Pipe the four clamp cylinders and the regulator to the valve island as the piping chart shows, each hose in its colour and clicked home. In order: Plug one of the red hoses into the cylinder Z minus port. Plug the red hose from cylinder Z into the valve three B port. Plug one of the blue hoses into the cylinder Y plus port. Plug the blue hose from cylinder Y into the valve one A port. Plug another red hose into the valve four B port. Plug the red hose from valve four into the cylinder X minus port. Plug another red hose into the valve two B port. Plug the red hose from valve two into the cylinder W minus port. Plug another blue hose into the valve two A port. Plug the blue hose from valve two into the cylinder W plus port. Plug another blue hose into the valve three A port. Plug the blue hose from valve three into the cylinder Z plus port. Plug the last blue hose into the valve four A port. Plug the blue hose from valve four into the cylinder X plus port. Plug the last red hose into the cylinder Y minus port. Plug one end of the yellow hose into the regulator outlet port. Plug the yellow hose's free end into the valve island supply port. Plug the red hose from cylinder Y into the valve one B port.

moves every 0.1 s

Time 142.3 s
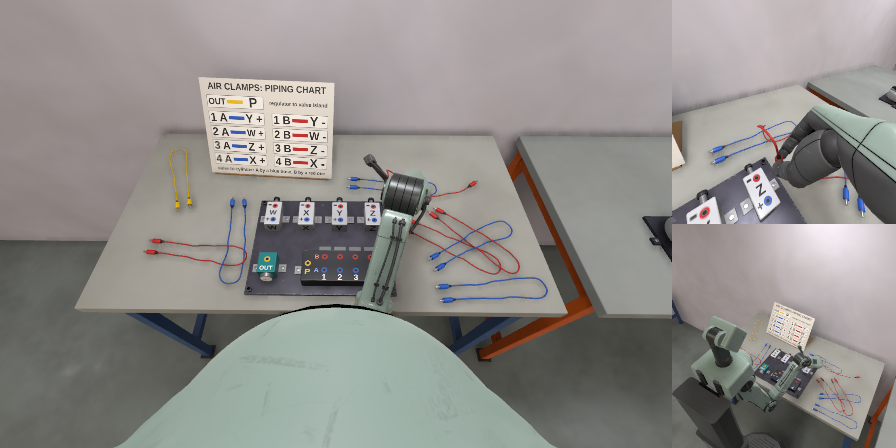C556 R540656381471588536582504557000t521544649i522570651m508554575r487552567e513658273 E500556

R491515504503501503500t501512496i502487496
R495511504
R497508504
R498504502
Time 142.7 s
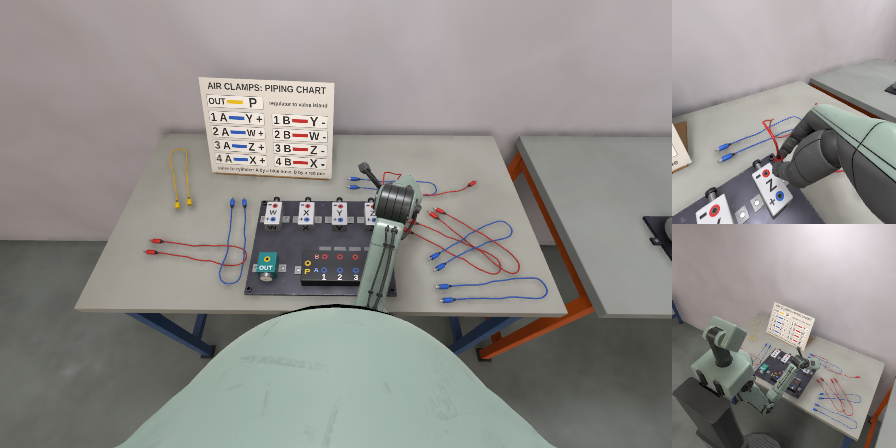C556 R537661382468587539582505557000t520543649i522570651m508554575r487552567e511659270 E500556

R499501501
hold
hold
hold
hold
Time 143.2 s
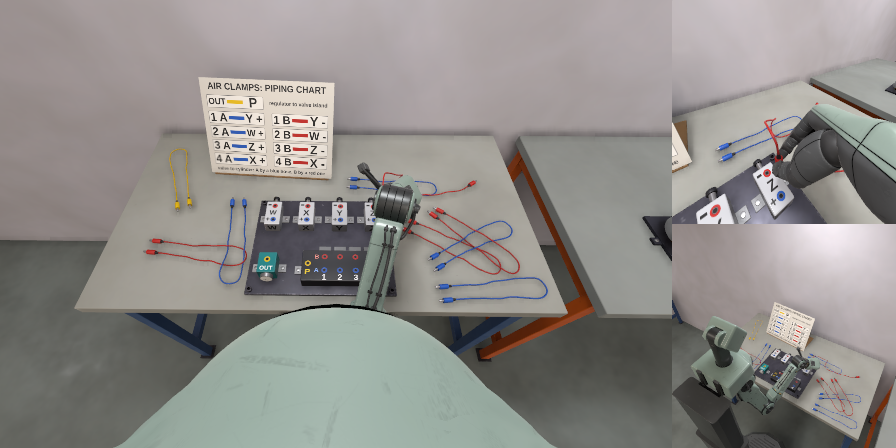C556 R536662383469587539582504557000t520543649i522570651m508554575r487552567e511659270 E500556

R498502501502500500500
R496506503504500499500
R494511506507500499500t501511497i501488496
R492515507508501499500
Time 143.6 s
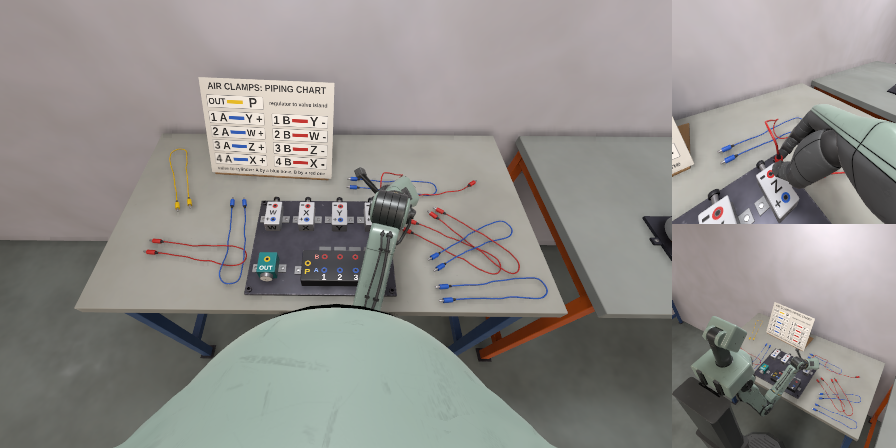C556 R535664384469584544582500557000t520543649i522570651m508554575r487552567e509660266 E500556

R493515506507501500500t501513496i502486495
R495514504506500500500t501515495i502485495
R498510502t502518494i503483494
R499506501t501515495i502485495
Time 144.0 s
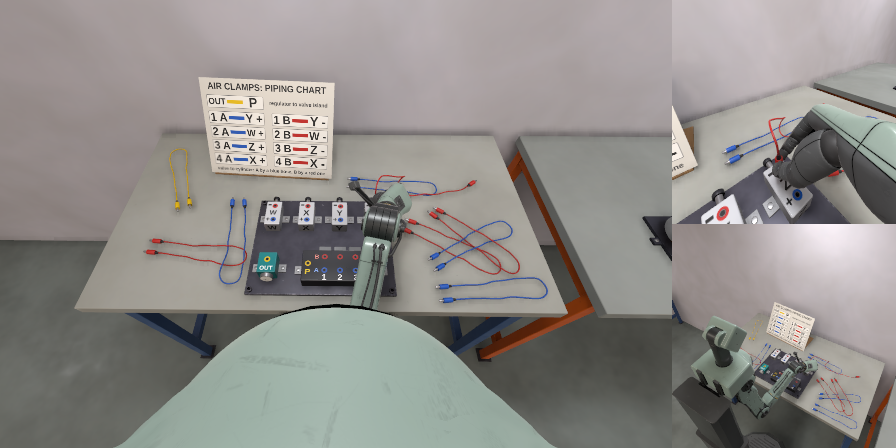C556 R533670387470581551582495557000t520543649i521570651m508554575r487552567e508661261 E500556

Rt501511497i502490497
hold
hold
hold
